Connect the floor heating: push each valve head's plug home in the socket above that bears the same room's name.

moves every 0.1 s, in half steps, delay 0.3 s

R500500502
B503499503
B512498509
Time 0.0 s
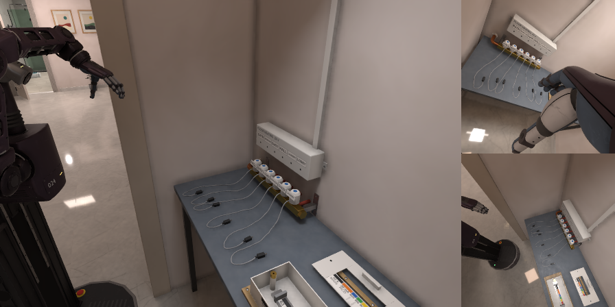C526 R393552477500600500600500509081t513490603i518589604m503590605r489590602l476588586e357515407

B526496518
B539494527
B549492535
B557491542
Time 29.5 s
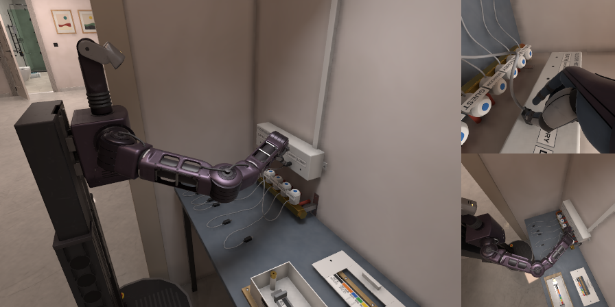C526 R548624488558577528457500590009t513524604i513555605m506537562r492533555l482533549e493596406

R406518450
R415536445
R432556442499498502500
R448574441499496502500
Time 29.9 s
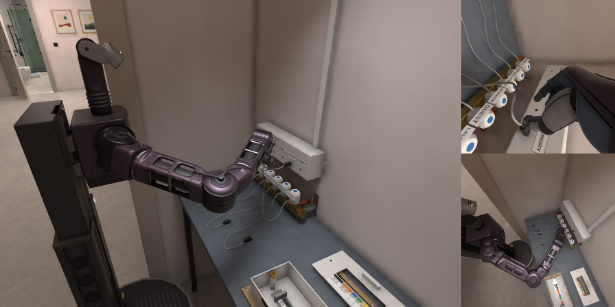C526 R533619481558576528457500590015t513520604i513558605m506536562r491534555l482533550e489594391

R466586440500496500500
R477590441500496500500
R480590442500496500500
R482592443497496501500
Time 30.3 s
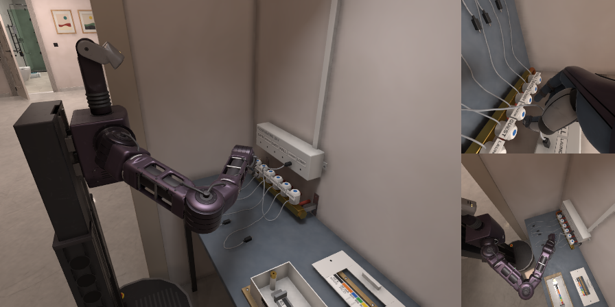C526 R520627470558576528456500590015t513520604i513558605m506536562r491534555l482533550e481596375

R484592444498496499500
R484590444500496500500
R485584447500496500500
R487576452
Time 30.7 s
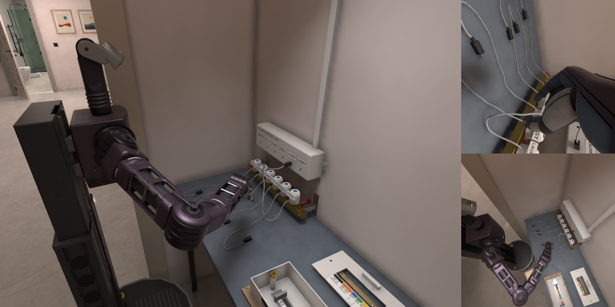C526 R515646458557576530454500589015t513520604i513558605m506536562r491534555l482533550e473599367

R488560464498498499500
R491542476
R494520489500498500500
R497506497
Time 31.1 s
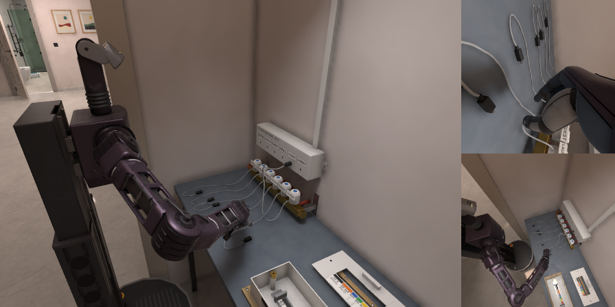C526 R512666445556577532451500587015t513520604i513558605m506536562r491534555l482533550e467602363

hold
hold
R500512504
R500526504500498500500e502514510
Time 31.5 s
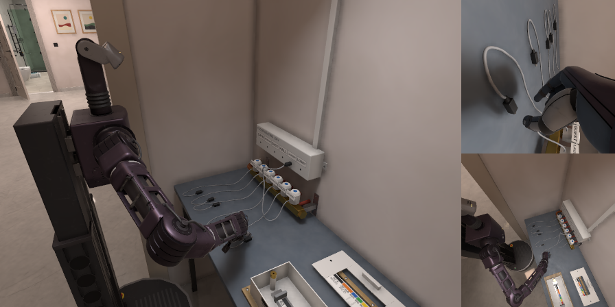C526 R510672442556577532451500587015t513520604i513558605m506536562r491534555l482533550e465605362

R498536504
R499536502500496500500
R497534501t500505499i500496499
R499524502t500502500i500498500
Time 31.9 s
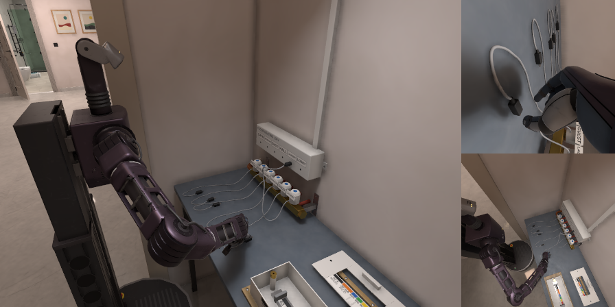C526 R511675442555577533450500586015t513520604i513558605m506536562r491534555l482533550e465606363

R499512502t500505499i500496499
Rt500509498i501492498m500500498r500500498l500500498
R499500502t500502500i500499500m499500500r501500500l501500500
Rt500504499i500497499m500500499r500500499l500500499
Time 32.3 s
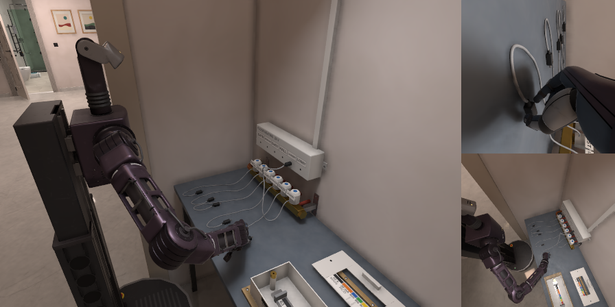C526 R511681442555577534448499586011t513523604i513556605m506536562r491534555l482533550e465611365

Rt500497501i500503501m500500501r500500501l500500501
Rt500504499i500496499m500500499r500500499l500500499
Rt501509498i501491498m500500497r500500498l501500498
Rt501512497i502489497
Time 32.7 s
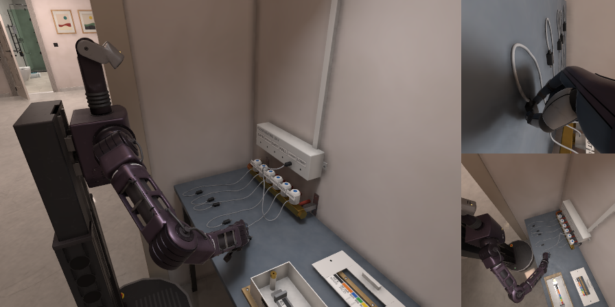C526 R511681442555577533448499586005t513527603i513553604m505536561r492534554l482533549e465611366

Ri502490497m500500497r500500498l501500498
Rt501511497i502489497m500500497r500500498l500500498
Rr500500498
Rm500500497r500500498l500500498
R499488502t501512496i501488496r500500498
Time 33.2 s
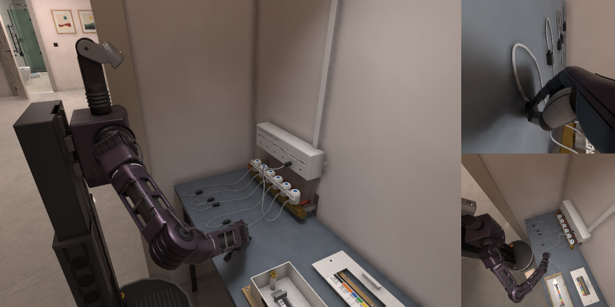C526 R511681442555577533449499586002t513529603i514551604m505536558r492533553l483533547e465611366

R499466502
R499440502m500501498r500501498l500501498
R498416504
R499402511
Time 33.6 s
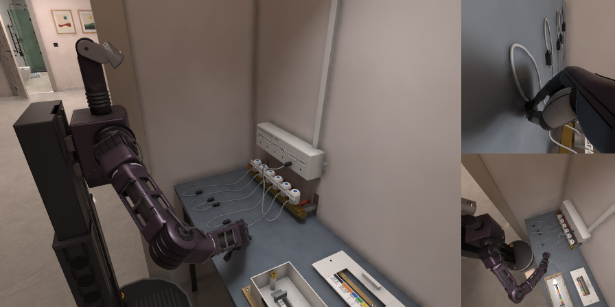C526 R511681442555577533449499586002t513529604i514551605m505536555r492533550l482533545e465611365

R499396522
R498400537r499501499l500501499
R500404553
R501414569501502498500e531486523
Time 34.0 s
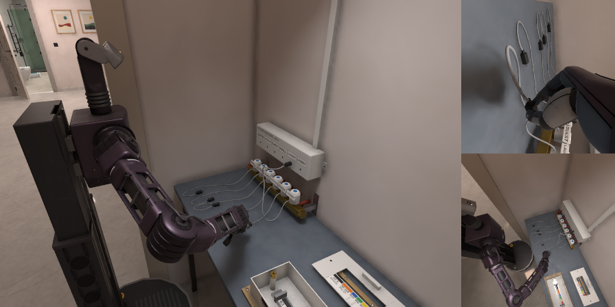C526 R511663443555577533449500586002t513529604i513551604m506537553r492534548l482534543e466601361

R502428582
R504440592501502498500r500501499
R503452598
R501456602503502499500
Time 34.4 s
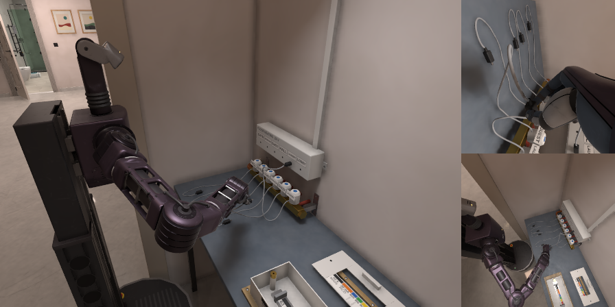C526 R511644454556576533449500586002t513529604i513551604m506537553r491535547l482535543e470595363

R501458602503504499500
R501460602
R503460603501502498500
R509464604502502496500
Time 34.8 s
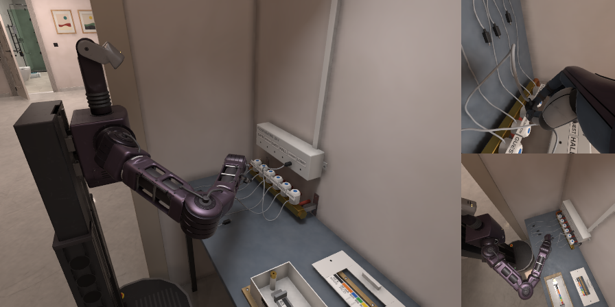C526 R512634475557575533450500587002t513529604i513551604m506537553r491536547l482535542e480599376

R522468600
R541478592501502498500
R562490581
R574504565
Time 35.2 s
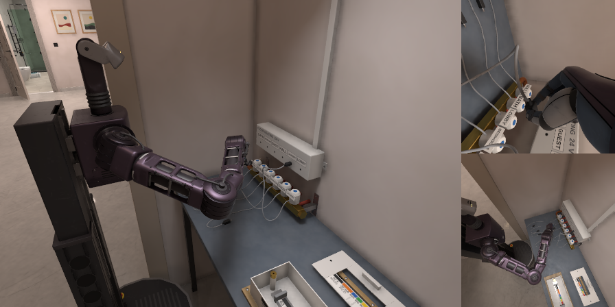C526 R513627493558575532452500587002t513529604i513551604m506537553r491536547l482535542e489601395

R578510550
R569512536
R553508524
R533506515
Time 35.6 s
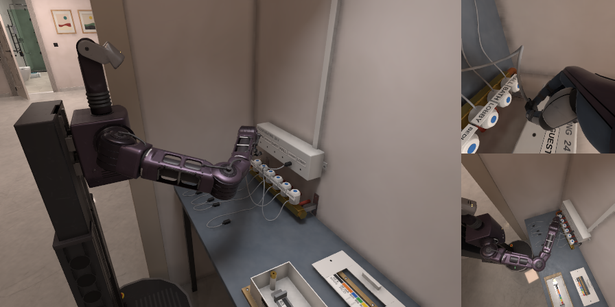C526 R527625511558575532452500588002t513529604i513551604m506537553r491536547l482535542e493600414

hold
hold
R498498499
hold
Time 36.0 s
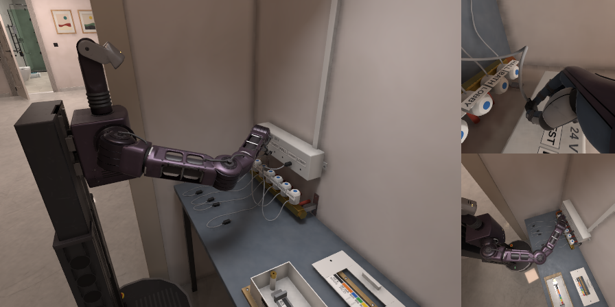C526 R537627516559574532452500588002t513529604i513551604m506537553r491536547l482535542e493599425

hold
R501500503501500498500
R505500504
R508498506
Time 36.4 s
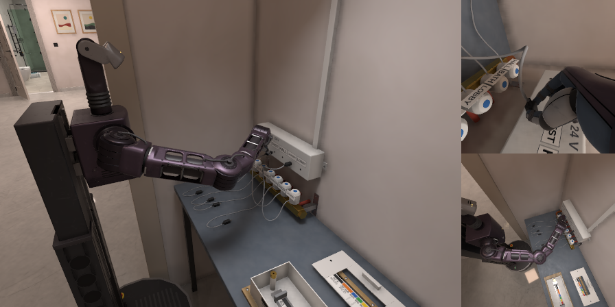C526 R537627516559574532452500588002t513529604i513551604m506537553r491536547l482535542e493599425

R509498504
R509498504
R509500504
R507500503
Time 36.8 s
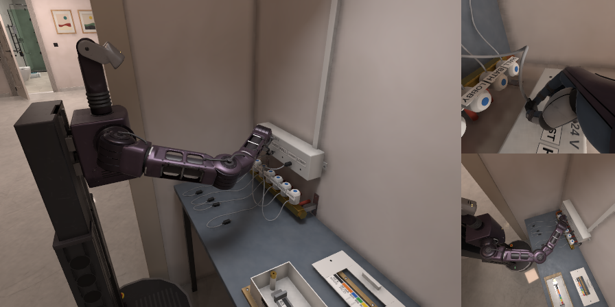C526 R539627517559574532452500588002t513529604i513551604m506537553r491536547l482535542e493599426

hold
Rt499511496i502487495
hold
hold
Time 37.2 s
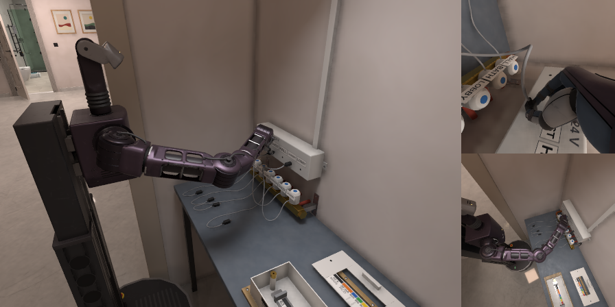C526 R540627517559574533452500588002t514529604i513551604m506537553r491536547l482535542e492599428

hold
R507502503t500516494i503485494
R511504505t501525489i504476489r500500501l500500501
R513504506t502528486i505474486
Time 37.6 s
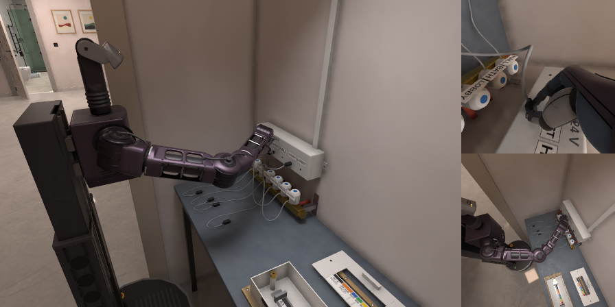C526 R540627517559574533452500588002t514529604i513550604m506537553r491536547l482535542e492599428

R515504507
R516504508i504474486r500501499
R518504508l500500499
R517504506
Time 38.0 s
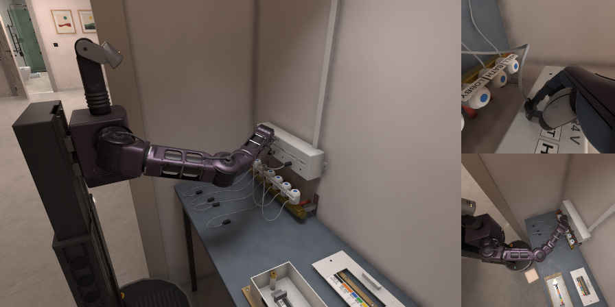C526 R541627517559574533452500588001t514530603i515550604m506537553r491536548l481535543e492599429

hold
hold
Rt499526487i505473485
hold
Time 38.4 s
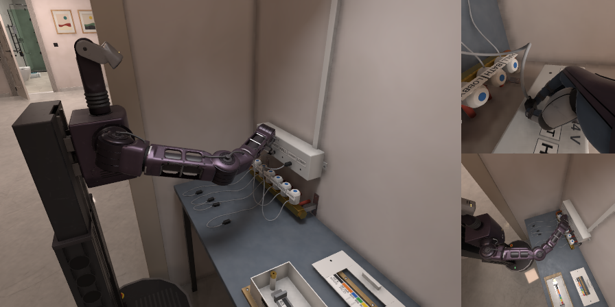C526 R542627518559574533452500588001t515531603i513550604m506537553r491537547l481535542e492598431

hold
R506504501
R498504499
R495502497
R493502497
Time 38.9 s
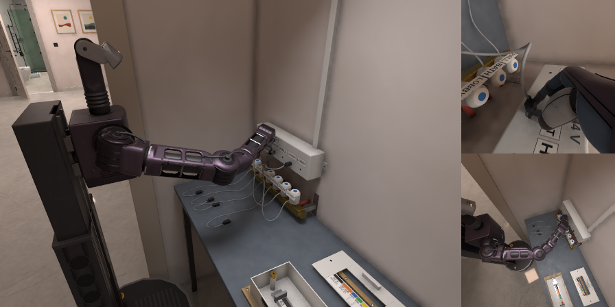C526 R542627518559574533452500588001t515531603i514551604m506537553r491537547l481535542e492598431

hold
R495500497
Re503492495
hold
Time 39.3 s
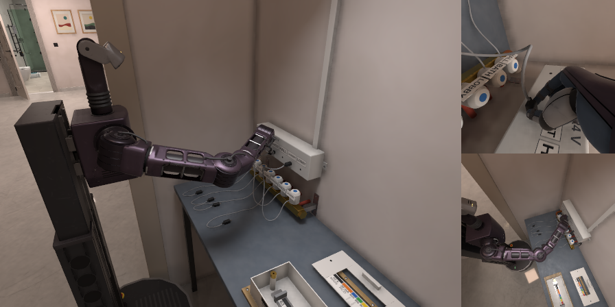C526 R541627518559574533452500588001t513531603i514551604m506537553r491537547l481535542e492599429

Rt503525488i505472485
hold
hold
R493498501
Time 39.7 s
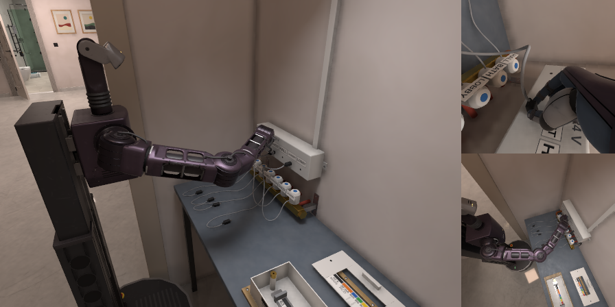C526 R541627517559574532453500588001t512531603i514551604m506537553r491537547l481535542e493598428

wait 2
Rt503520492i504478490
R496498500t501507498i501492498
R497498501t500499500i500501500
R496496500
R486484496t500498500i500502500
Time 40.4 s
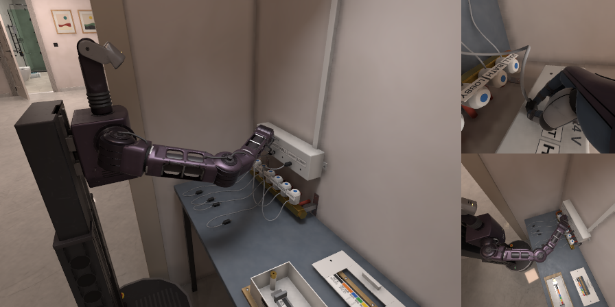C526 R541627517560574532453500588001t512530603i513550604m506537553r491537547l481535542e493598428

R474472490t500496500i500503500
R450462479t501492500i500506500m500499504r500500501l500500501
R430462470t501493501i500504500r500498505l501498504
R411478459i500503500m500500505r500498504l501499503
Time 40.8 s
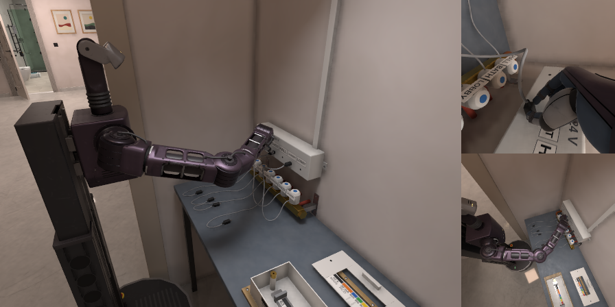C526 R539625517559574532452500588005t512528603i513553605m506537553r491537547l481535542e493598427

R401498452m500500505r500498506l501499505
R403520448m500500505r500500503l500499503
R410538443499500502500r500500503l500499503
R424558441l500499502
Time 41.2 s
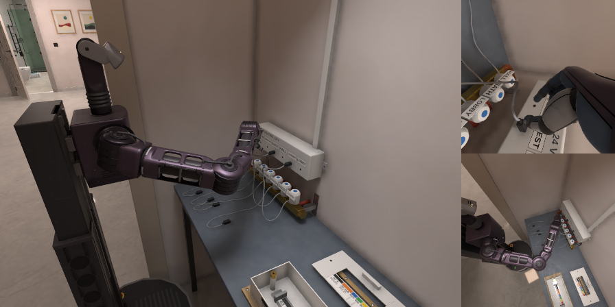C526 R525620510560573532452500588014t512521604i513558605m506537558r492535551l482534545e494596415

R436572437498500504500r500500502
R450582437498502504500l501500501
R458586439
R464588439497502501500r500499501
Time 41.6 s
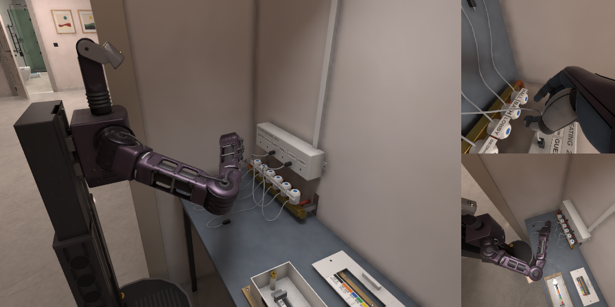C526 R508629498560574532453500588014t512520604i513558605m506536562r492534554l482532549e490602401

R464588439
R464588439498502504500
R462588438
R467582443
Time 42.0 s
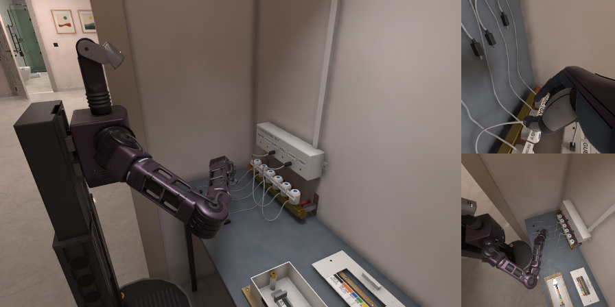C526 R500646485559575530454500589014t512520604i513558605m506536562r492534555l482532550e482610387

R469576448497500501500
R475560458
R482542472499502502500
R491522487
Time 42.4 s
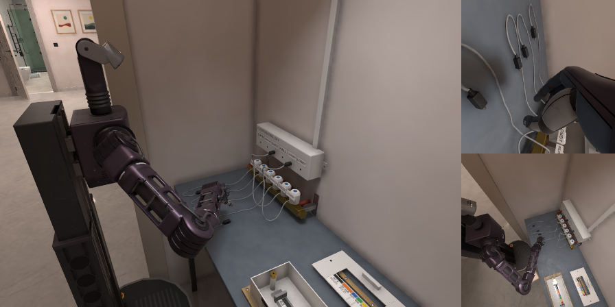C526 R494662474558576530455499589014t512520604i513558605m506536562r492534556l482532550e473614376

R497508497
hold
hold
R499512502
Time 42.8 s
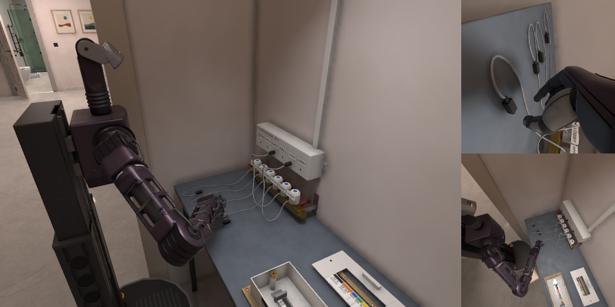C526 R490671467557576529455499589014t512520604i513558605m506536562r492534556l482532550e468616372

R499526502498498499500
R499536502500496500500
R499538502t500501500
R498532504500498500500t501505499i500496499r500500499
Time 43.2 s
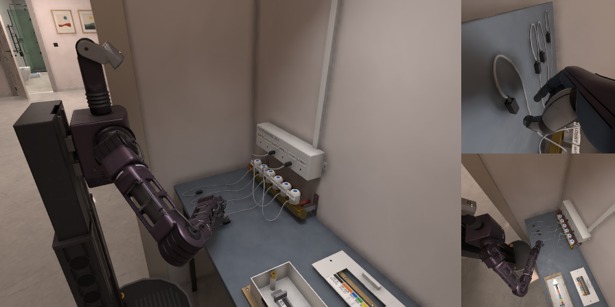C526 R490673467557577529455500589014t512520604i513558605m506536562r492534556l482532550e468617372

R498524504t500502500i499498500r500501500
R499512502t500505499i500496499r500500499
Rt501509498i501492498m500500498r500500498l500501498
Rt500502500i500499500m500500501r500499500l500501500
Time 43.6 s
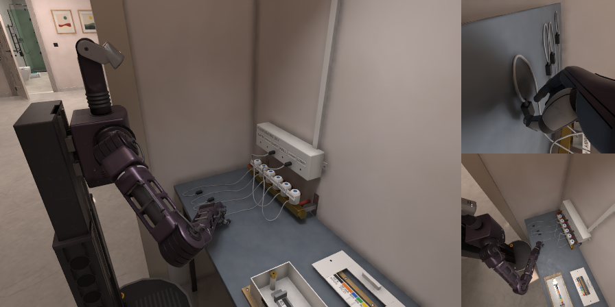C526 R490680467557577530453500589011t513522604i513557605m506536562r492534555l482532550e467619374

Rt500505499i500496499m500500499r500500499l500500499
Rt500498501i500502501m500500501r500500501l500500501
Rt500505499i500495499m500500499r500501499
Rt501510497i502491498m500500497r500500498l500500498
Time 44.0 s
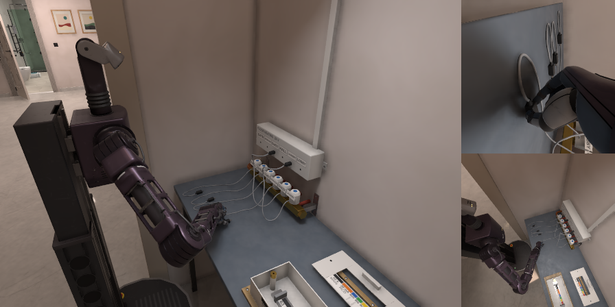C526 R490681467557577530453500588005t513527603i513553604m506536561r492533555l482533549e467620375

Rt501512496i502488496
Rt501512496r500500498
Rm500500497r500500498l501501498
Rr500500498
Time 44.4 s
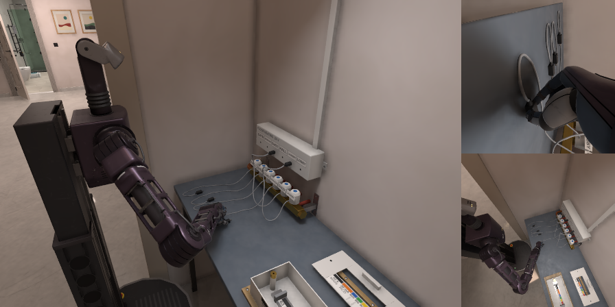C526 R490681467557577530453500589002t513529603i514551604m506536560r492534553l482533548e467620375

Rr500500498l501501498
R499496502m500500497r500500498l500500498
R499476502
R499452502i501489497r500500498l500500498
R499424502
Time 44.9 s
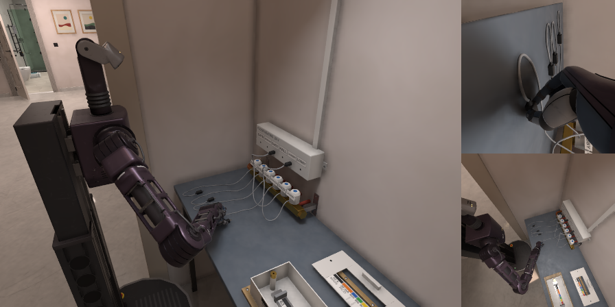C526 R490681467557577530453500589002t513529603i514551604m506536556r492534551l483534546e467620375

R499406506m500501499r500501498l500501499
R503396517
R509394528
R515396544t501512496i502488496r499501499
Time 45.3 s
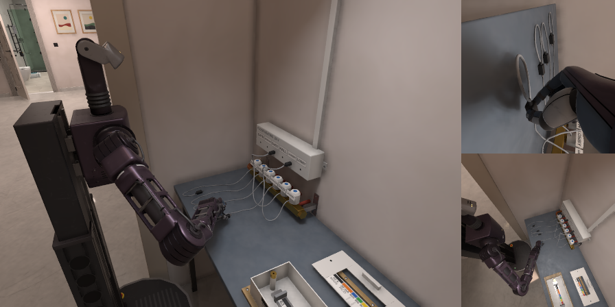C526 R490672467557577530454500589002t513529603i513551604m506536554r492534549l482534544e468616372

R518406561501498498500
R521420574
R525430584501500498500
R528440592501500498500
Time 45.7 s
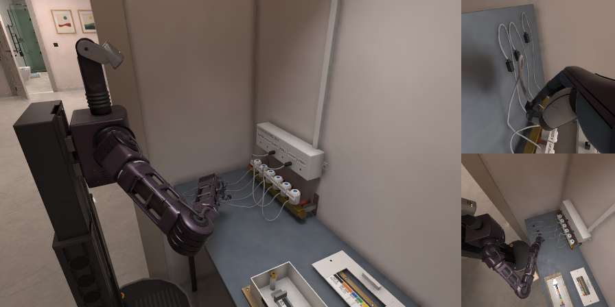C526 R492651472557577530454500589002t513529603i513551605m506537553r492535547l482535543e475608374

R530448598502500496500
R530452598e537484596
R532454598
R540460595501500498500
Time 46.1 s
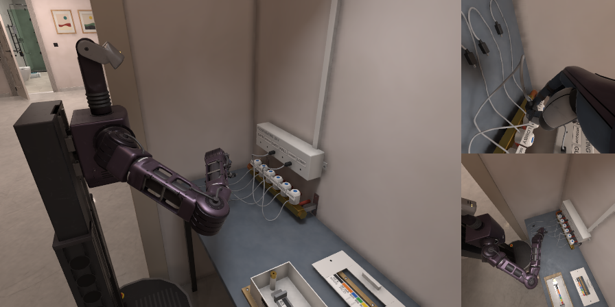C526 R496637486558576531453500588002t513530603i513551605m506537553r491535547l482535543e484607390

R549466593
R565480583503498497500
R577492571
R584504557
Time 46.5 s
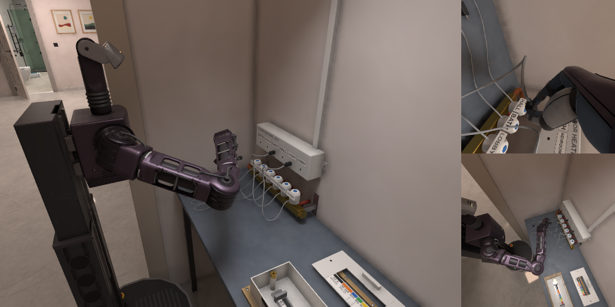C526 R505627509558575531453500588002t513530603i513551605m506537553r491535547l482535543e491604411

R582510547
R566512533
R545510521
R524506509501502498500
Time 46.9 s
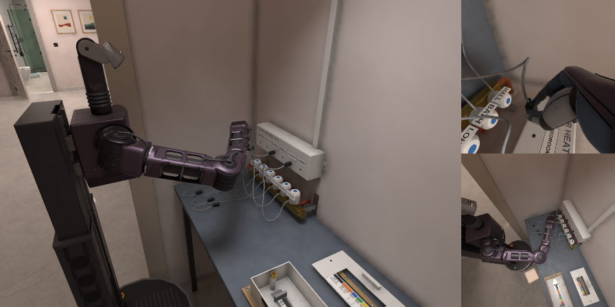C526 R520625524558574532452500588002t513530603i513551605m506537553r491535547l482535543e492599427

hold
hold
hold
hold
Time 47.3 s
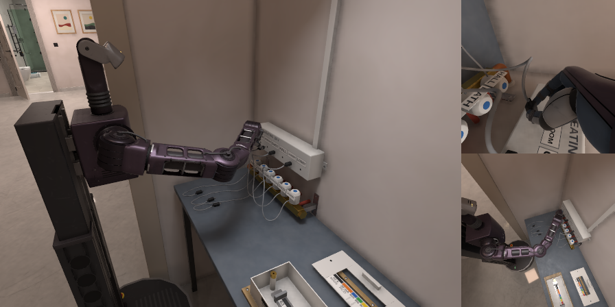C526 R530627529559574532452500588002t513530603i513551605m506537553r491535547l482535543e491598435

hold
R501500503
R505500504501498498500
R507498508
R508498506
R508498506
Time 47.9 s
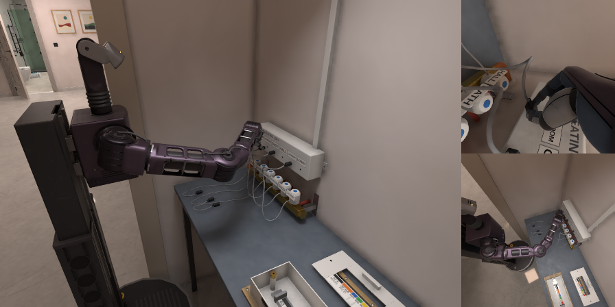C526 R531627529559574532453500588002t513530603i513551605m506537553r491535547l482535543e491598435

R509500504
hold
R504500502498500499500
hold
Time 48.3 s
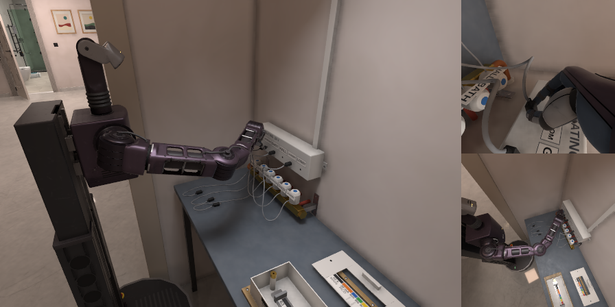C526 R533627530559574533452500588002t513530603i513551605m506537553r491535547l482535543e491598437

hold
Rt500511497i502487495r500501500
R505500503t501519493i504479491
R509502504t502526488i505473486
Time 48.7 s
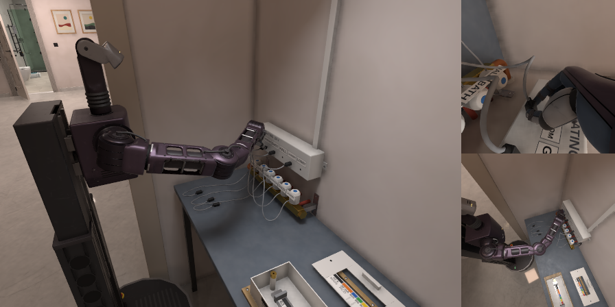C526 R533627530559574533451500587002t514530603i513551605m506537553r491535547l482535543e491598438

R513502506t502527486i505473485
R515502505t502528486i506473485
R517502506
R517504506t501527487i505472485
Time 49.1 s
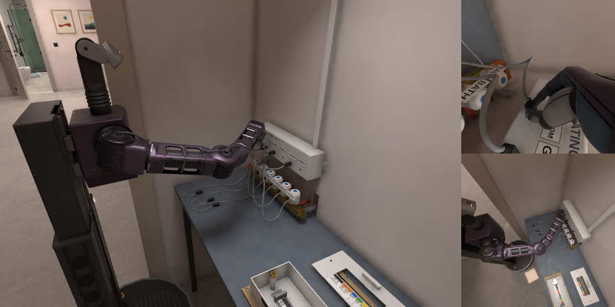C526 R534627531559574533451500587001t514530604i513550604m506537553r491536547l482535543e490598439

R515504505
hold
hold
R507504499
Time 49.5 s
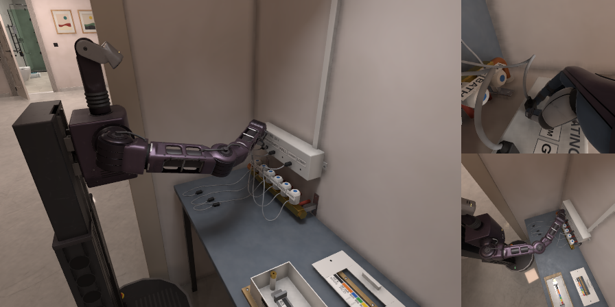C526 R535627531559574533451500587001t515530604i513550604m506537553r491536547l482535543e490597441

R499504497
R495502496
R494502495
R495500497500500500500
